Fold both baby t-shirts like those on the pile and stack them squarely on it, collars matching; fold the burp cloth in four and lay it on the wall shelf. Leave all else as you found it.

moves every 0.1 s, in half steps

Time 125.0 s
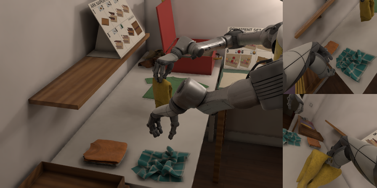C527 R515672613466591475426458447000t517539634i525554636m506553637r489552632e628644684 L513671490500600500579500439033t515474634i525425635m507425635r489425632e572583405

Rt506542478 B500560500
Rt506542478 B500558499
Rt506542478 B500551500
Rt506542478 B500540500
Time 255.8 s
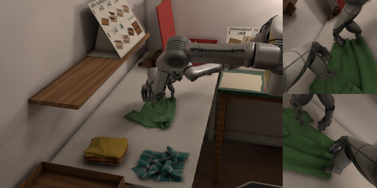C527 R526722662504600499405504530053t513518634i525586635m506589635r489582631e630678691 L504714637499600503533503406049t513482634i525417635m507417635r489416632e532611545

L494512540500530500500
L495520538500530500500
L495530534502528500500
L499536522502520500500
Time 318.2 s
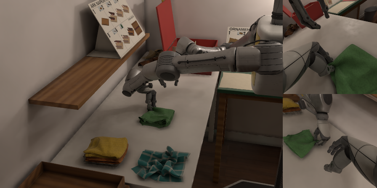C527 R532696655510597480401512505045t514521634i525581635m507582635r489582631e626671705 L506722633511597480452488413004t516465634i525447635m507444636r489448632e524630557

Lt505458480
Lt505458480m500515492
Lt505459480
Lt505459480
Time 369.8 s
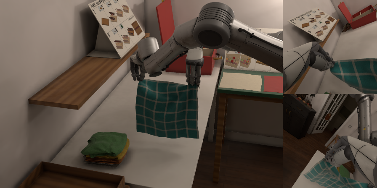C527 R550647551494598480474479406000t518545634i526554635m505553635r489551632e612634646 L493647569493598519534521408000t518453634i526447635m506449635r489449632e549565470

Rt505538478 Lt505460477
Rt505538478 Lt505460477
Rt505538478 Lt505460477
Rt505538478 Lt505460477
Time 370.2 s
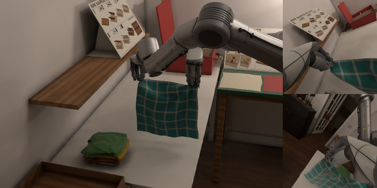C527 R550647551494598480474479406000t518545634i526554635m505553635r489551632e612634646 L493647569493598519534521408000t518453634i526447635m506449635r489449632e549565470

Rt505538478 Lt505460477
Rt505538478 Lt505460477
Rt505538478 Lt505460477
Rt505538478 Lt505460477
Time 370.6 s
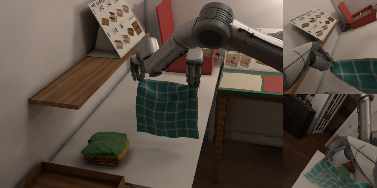C527 R550647551494598480474479406000t518545634i526554635m505553635r489551632e612634646 L493647569493598519534521408000t518453634i526447635m506449635r489449632e549565470

Rt505538478 Lt505460477
Rt505538478 Lt505460477
Rt505538478 Lt505460477 B502495500
Rt505538478 Lt505460477 B508484500
Rt505538478 Lt505460477 B517470500
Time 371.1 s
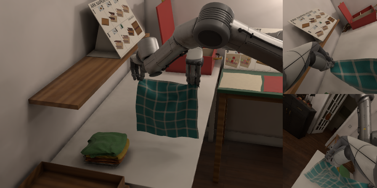C527 R550647552494598480474480406000t518545634i526554635m505553635r489551632e612634649 L492646570493598520534521409000t518453634i526447635m506449635r489449632e549566473

Rt505538478 Lt505460477 B523459500
R500502514t505538478 Lt505460477 B525454499
Rt505538478 Lt505460477 B524456499
Rt505538478 Lt505460477 B519465499
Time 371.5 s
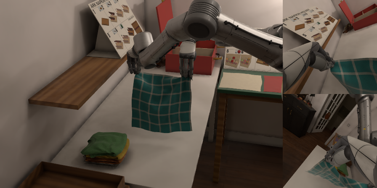C527 R545648575494598479474479406000t518545634i526554635m505553635r489551632e608634668 L488648593493598519534520408000t518453634i526447635m506449635r489449632e544566493

Rt505538478 Lt505460477 B511480500
Rt505538478 Lt505460477
Rt505538478 Lt505460477
Rt505538478 Lt505460477
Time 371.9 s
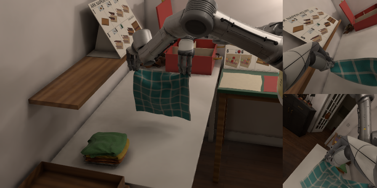C527 R545647579494598480474479406000t518545634i526554635m505553635r489551632e607633674 L487646596493598520534521408000t518453634i526447635m506449635r489449632e543565497

Rt505538478 L501502504t505460477
Rt505538478 Lt505460477
Rt505538478 Lt505460477
Rt505538478 Lt505460477
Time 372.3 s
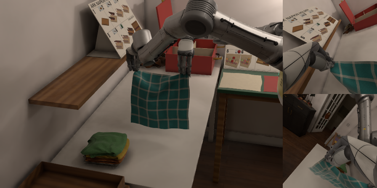C527 R545647580494598480474479406000t518545634i526554635m505553635r489551632e607634674 L487647598493598519534520408000t518453634i526447635m506449635r489449632e543566498

Rt505538478 Lt505460477
Rt505538478 Lt505460477
Rt505538478 Lt505460477
Rt505538478 Lt505460477
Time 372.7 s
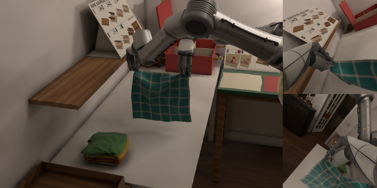C527 R545647579494598480474479406000t518545634i526554635m505553635r489551632e607634674 L487647597493598519534521408000t518453634i526447635m506449635r489449632e543566498

Rt505538478 Lt505460477
Rt505538478 Lt505460477
Rt505538478 Lt505460477
Rt505538478 Lt505460477
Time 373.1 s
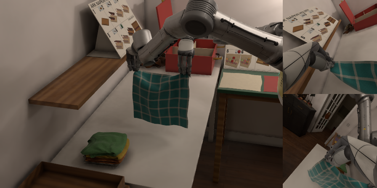C527 R545647579494598480474479406000t518545634i526554635m505553635r489551632e607634674 L487647597493598519534521408000t518453634i526447635m506449635r489449632e543566498

Rt505538478 Lt505460477
Rt505538478 Lt505460477
Rt505538478 Lt505460477
Rt505538478 Lt505460477
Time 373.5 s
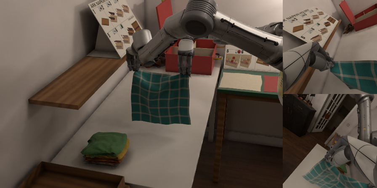C527 R545647579494598480474479406000t518545634i526554635m505553635r489551632e607634674 L487647597493598519534521408000t518453634i526447635m506449635r489449632e543566498

Rt505538478 Lt505460477
Rt505538478 Lt505460477
Rt505538478 Lt505460477
Rt505538478 Lt505460477
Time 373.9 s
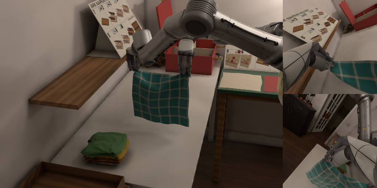C527 R545647579494598480474479406000t518545634i526554635m505553635r489551632e607634674 L487647597493598519534521408000t518453634i526447635m506449635r489449632e543566498

Rt505538478 Lt505460477
Rt505538478 Lt505460477
Rt505538478 Lt505460477
Rt505538478 Lt505460477
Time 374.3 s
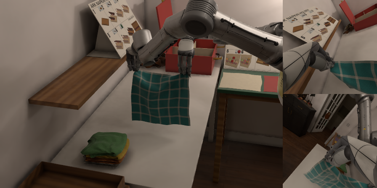C527 R545647579494598480474479406000t518545634i526554635m505553635r489551632e607634674 L487647597493598519534521408000t518453634i526447635m506449635r489449632e543566498

Rt505538478 Lt505460477
Rt505538478 Lt505460477
Rt505538478 Lt505460477
Rt505538478 Lt505460477
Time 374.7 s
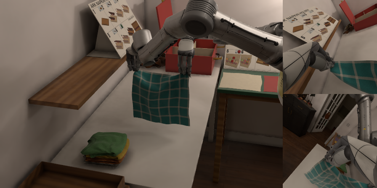C527 R545647579494598480474479406000t518545634i526554635m505553635r489551632e607634674 L487647597493598519534521408000t518453634i526447635m506449635r489449632e543566498

Rt505538478 Lt505460477
Rt505538478 Lt505460477
Rt505538478 Lt505460477
Rt505538478 Lt505460477
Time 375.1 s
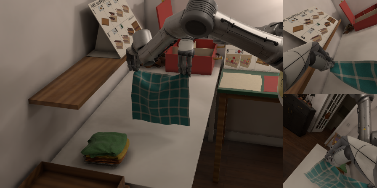C527 R545647579494598480474479406000t518545634i526554635m505553635r489551632e607634674 L487647597493598519534521408000t518453634i526447635m506449635r489449632e543566498

R506498503t505538478 L506498503t505460477
R510498512t505538478 L508498513t505460477
R517500525502500500500t505538478 L512500526498500500500t505460477
R523502538502500498500t505538478 L516500541t505460477
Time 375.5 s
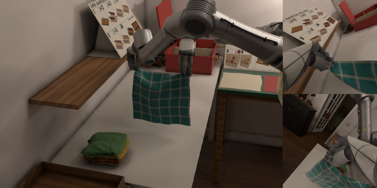C527 R546647582494598480474479406000t518545634i526554635m505553635r489551632e610633676 L488647600493598519534520408000t518453634i526447635m506449635r489449632e544565501

R528504546504500499500t505538478 L521502550496500499500t505460477
R530504547t505538478 L523504550t505460477
R528504544504498499500t505538478 L521506548496500499500t505460477
R528508542505498497500t505538478 L519508547496500499500t505460477
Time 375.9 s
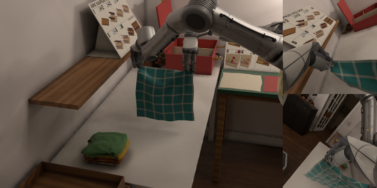C527 R552648592495598483474482405000t518545634i526554635m505553635r489551632e618632681 L492648610494598516534517408000t518453634i526447635m506449635r489449632e546565512

R526512542507500497500t505538478 L520512545496500499500t505460477
R526518542t505538478 L520518543496498499500t505460477
R519524523504500499500t505538478 L514522526496500499500t505460477
R507532493t505538478 L505530497498500500500t505460477
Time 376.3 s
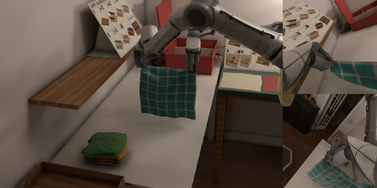C527 R557652600496599486474485405000t518545634i526554635m505553635r489551632e626632685 L496652619495599513535514407000t518453634i526447635m506449635r489449632e550567523

R497534467t505538478 L494534469t505460477
R490534454t505538478 L489536452t505460477
R488532454t505538478 L489534452t505460477
R490532456t505538478 L490532456t505460477
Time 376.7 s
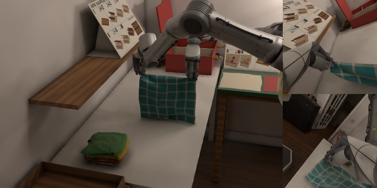C527 R555660593497599486474486404000t518545634i526554635m505553635r489551632e622637682 L494660612495599513535514407000t518453634i526447635m506449635r489449632e545571516

R490534460t505538478 L492532458t505460477
R490534460t505538478 L490532458t505460477
R490534458t505538478 L488534458t505460477
R490532456t505538478 L488536456t505460477
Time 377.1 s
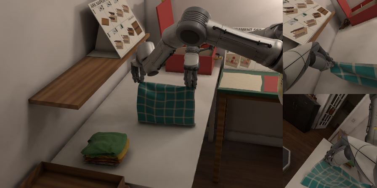C527 R552667585497599486474486404000t518545634i526554635m505553635r489551632e617643677 L491667604495599513535514407000t518453634i526447635m506449635r489449632e540577507

R488532456t505538478 L490534456t505460477
R490534458t505538478 L490532458t505460477
R490536458t505538478 L490536458t505460477
R490536460t505538478 L490536458t505460477
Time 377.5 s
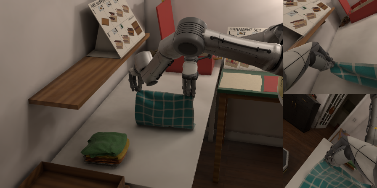C527 R550674577497599486474486404000t518545634i526554635m505553635r489551632e612649671 L489674596495599513535514407000t518453634i526447635m506449635r489449632e537583500

R490534460t505538478 L490536458t505460477
R490534460t505538478 L490534460t505460477
R490534460t505538478 L492536460t505460477
R492536460t505538478 L490536460t505460477
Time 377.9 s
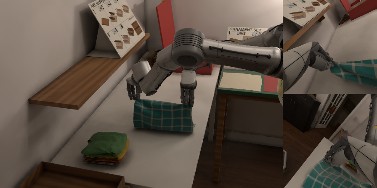C527 R547682569497599486474486404000t518545634i526554635m505553635r489551632e608655665 L486682588495599513535514407000t518453634i526447635m506449635r489449632e534590492

R490536460502500500500t505538478 L490536460498500498500t505460477
R490536460504500501500t505538478 L490534460496500497500t505460477
R490534460506500501500t505538478 L491536462494500497500t505460477
R492534460506500499500t505538478 L491536462494500499500t505460477
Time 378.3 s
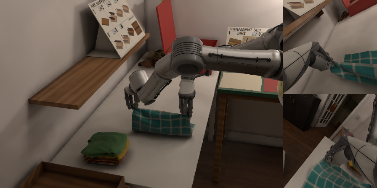C527 R545690560497599489474488404000t518546634i526554635m505553635r489551632e604659658 L484690579496599511535511407000t518453634i526447635m506449635r489449632e533595489

R491532464506500499500t505538478 L490530468494500499500t505460477
R494524473506502499500t505538478 L494524473494500499500t505460477
R498514484t505538478 L498514484494500497500t505460477
R501504492502500500500t505538478 L501506492t505460477
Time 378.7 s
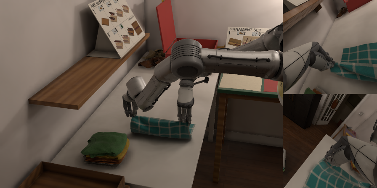C527 R543696555499600493473493404000t518546634i526554635m505553635r489551632e600661652 L482696574498600507535507407000t518453634i526447635m506449635r489449632e533597489

Rt505538478 L502498500t505460477
Rt505538478 L502498500t505460477
Rt505538478 Lt505460477
Rt505538478 Lt505460477
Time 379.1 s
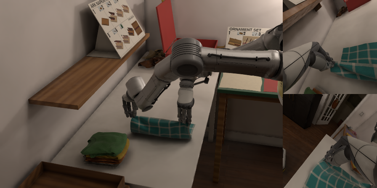C527 R543696554499600493474493404000t518546634i526554635m505553635r489551632e600661652 L482696574498600506535507407000t518453634i526447635m506449635r489449632e533596489

Rt505538478 Lt505460477
R502498502t505538478 L502498502t505460477
Rt505538478 Lt505460477
Rt505538478 Lt505460477
Rt505538478 Lt505460477
Rt505538478 Lt505460477
R502498502t505538478 L504498501t505460477
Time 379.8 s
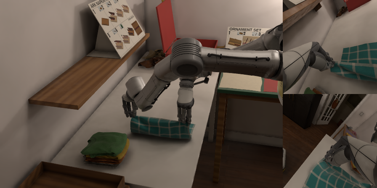C527 R543696555499600493474493404000t518546634i526554635m505553635r489551632e600661652 L482696574498600506535507407000t518453634i526447635m506449635r489449632e533596490

R505500509t505538478 L505498507t505460477
R508502517t505538478 L508500515t505460477
R510504530t505538478 L510504528t505460477
R512506540t505538478 L513506536t505460477
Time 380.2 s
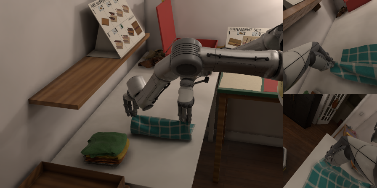C527 R544697559498600493473493404000t518546634i526554635m505553635r489551632e602661654 L483697578498600506535507407000t518453634i526447635m506449635r489449632e533597492

R514508542t505538478 L512510540t505460477
R514512542t505538478 L512510540t505460477
R514514540t505538478 L515514538t505460477
R512516540t505538478 L515514537t505460477
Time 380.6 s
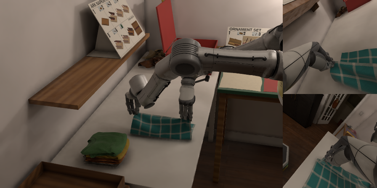C527 R546699568498600493474493404000t518546634i526554635m505553635r489551632e608661661 L485699586498600506535506407000t518453634i526447635m506449635r489449632e533600499

R513518538t505538478 L513518536t505460477
R513520538502500500500t505538478 L511520536t505460477
R513522536t505538478 L511522534t505460477
R511524534502500498500t505538478 L512522532498500502500t505460477
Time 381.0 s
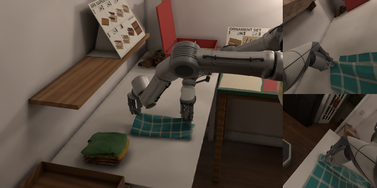C527 R548704576498600494474494404000t518546634i526554635m505553635r489551632e614661666 L487704594498600506535506407000t518453634i526447635m506449635r489449632e534604506

R511526534t505538478 L514524532t505460477
R512526532502500498500t505538478 L512526532498500500500t505460477
R512528532t505538478 L512528530t505460477
R510530530504500501500t505538478 L510530530498500500500t505460477
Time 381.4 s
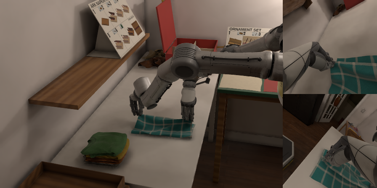C527 R550710583499600495474495404000t518546634i526554635m505553635r489551632e619661669 L489710601499600504535504406000t518453634i526447635m506449635r489449632e536609514

R510532528t505538478 L510532528t505460477
R508534525t505538478 L510532526t505460477
R509536523t505538478 L509534522t505460477
R508536517t505538478 L510536518t505460477
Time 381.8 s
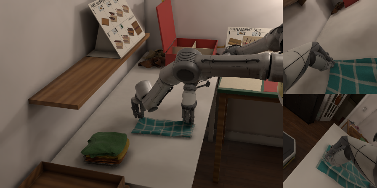C527 R552718589499600496474496404000t518546634i526554635m505553635r489551632e623663671 L490718606499600503535503406000t518453634i526447635m506449635r489449632e538616521

R506530513t505538478 L508530513t505460477
R505522509t505538478 L507522507t505460477
R504510503t505538478 L502508502t505460477
Rt505538478 Lt505460477
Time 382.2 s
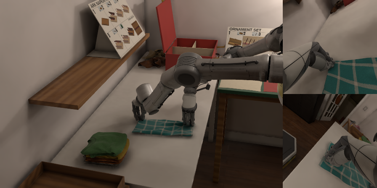C527 R553722591499600496474496404000t518546634i526554635m505553635r489551632e626664671 L491722608499600503535504406000t518453634i526447635m506449635r489449632e540621524

Rt505538478 L503498496t505460477
Rt505538478 Lt505460477
Rt505538478 Lt505460477
Rt505538478 Lt505460477
R501500496t505538478 L503498494t505460477
Rt505538478 L501498492t505460477
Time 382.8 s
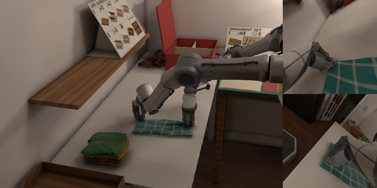C527 R552722591499600496474496404000t518546634i526554635m505553635r489551632e626664671 L491722608499600504535504406000t518453634i526447635m506449635r489449632e540621523

Rt505538478 Lt505460477
Rt505538478 L503498496t505460477
Rt505538478 Lt505460477
Rt505538478 Lt505460477
R501498496t505538478 Lt505460477
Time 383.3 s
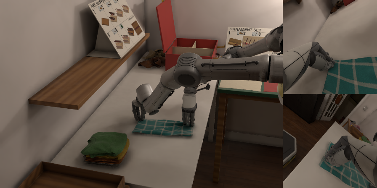C527 R552722591499600496474496404000t518546634i526554635m505553635r489551632e625665671 L491722608499600504535504406000t518453634i526447635m506449635r489449632e540621523

R501494494502500500500t505538478 Lt505460477
R499488490t505538478 L502498498t505460477
R498482486502500498500t505538478 Lt505460477
R497478481502500498500t505538478 L502498498t505460477
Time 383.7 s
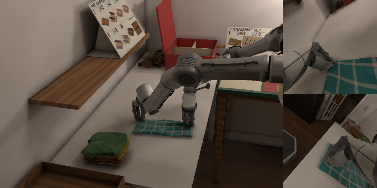C527 R552719589500600498474498404000t518546634i526554635m505553635r489551632e624664670 L491722608499600504535504406000t518453634i526447635m506449635r489449632e540621523

R497478481504500499500t505538478 L502498498t505460477
R497480479t505538478 L502498500t505460477
R497482479504500499500t505538478 Lt505460477
R497484477506500499500t505538478 L502498500t505460477
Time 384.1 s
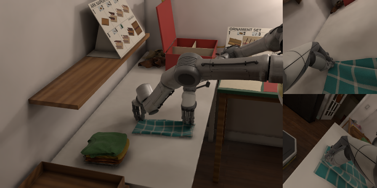C527 R551716585500600501474501404000t518546634i526554635m505553635r489551632e620663669 L491722609499600504535504406000t518453634i526447635m506449635r489449632e540621524

R495486477506500499500t505538478 Lt505460477
R496486475506500499500t505538478 L504498499t505460477
R496486475506500499500t505538478 L504500501t505460477
R496488475506500499500t505538478 Lt505460477
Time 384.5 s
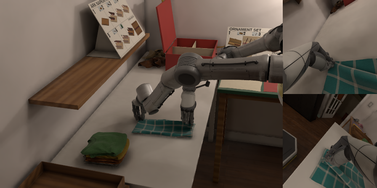C527 R550713581501600505474505404000t518546634i526554635m505553635r489551632e615662666 L491722609499600504535504406000t518453634i526447635m506449635r489449632e540621525

R497492481t505538478 Lt505460477
R498494488502500500500t505538478 L502498498t505460477
Rt505538478 Lt505460477
Rt505538478 Lt505460477
Rt505538478 Lt505460477
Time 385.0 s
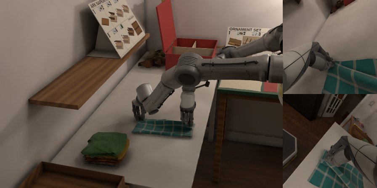C527 R549712579501600506474506404000t518546634i526554635m505553635r489551632e613662664 L491722610499600504535504406000t518453634i526447635m506449635r489449632e541622525

Rt505538478 Lt505460477
Rt505538478 Lt505460477
R503498496t505538478 L503496496t505460477
R501492492t505538478 L501488492t505460477
R498486486498500500500t505538478 L498476484t505460477
R495478477494500501500t505538478 L496464473t505460477
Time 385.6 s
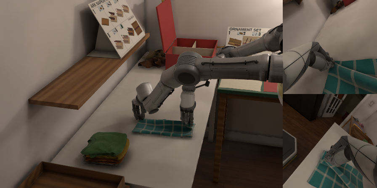C527 R549711578502600506474506404000t518546634i526554635m505553635r489551632e612662663 L491720609499600504535504406000t518453634i526447635m506449635r489449632e540619524

R492472471493500503500t505538478 L493454467t505460477
R490472468493500503500t505538478 L493452463t505460477
R491474466494500501500t505538478 L492454458t505460477
R491478466494500501500t505538478 L492456456t505460477
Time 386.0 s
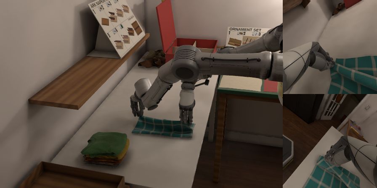C527 R547706571500600501474501404000t518546634i526554635m505553635r489551632e609662661 L489711602498600504535504406000t518453634i526447635m506449635r489449632e536610516

R491480464t505538478 L490458456t505460477
R491482464496500501500t505538478 L490462454t505460477
R491484464t505538478 L489466450t505460477
R491486464496502501500t505538478 L489468450500500500500t505460477
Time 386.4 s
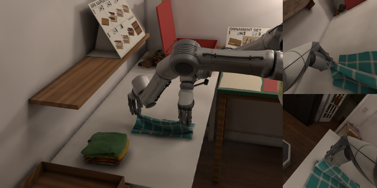C527 R545703564500600498474498404000t518546634i526554635m505553635r489551632e605662657 L486704593498600504535504406000t518453634i526447635m506449635r489449632e535603507

R493488467t505538478 L489472452502500500500t505460477
R496492473498500502500t505538478 L492480458t505460477
R497494479t505538478 L494486469t505460477
Rt505538478 L498492486t505460477
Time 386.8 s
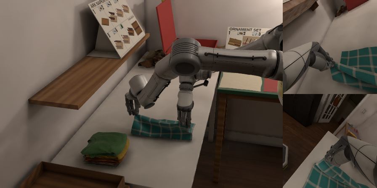C527 R543701558499600497474496404000t518546634i526554635m505553635r489551632e602663653 L484699584498600505535505407000t518453634i526447635m506449635r489449632e534599499

Rt505538478 L503496496t505460477
Rt505538478 Lt505460477
Rt505538478 Lt505460477
R502498498t505538478 Lt505460477
